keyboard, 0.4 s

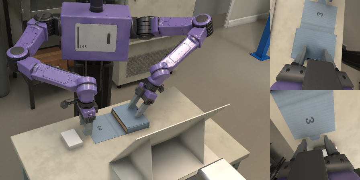R -112 979 1062, 0 100 0, 43 0 -90, 60. L 95 960 1177, -44 87 -24, -48 0 88, 56. Camera 1010, 6 58 81, 100 -10 0

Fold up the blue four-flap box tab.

R> d4 r3 w1 e41
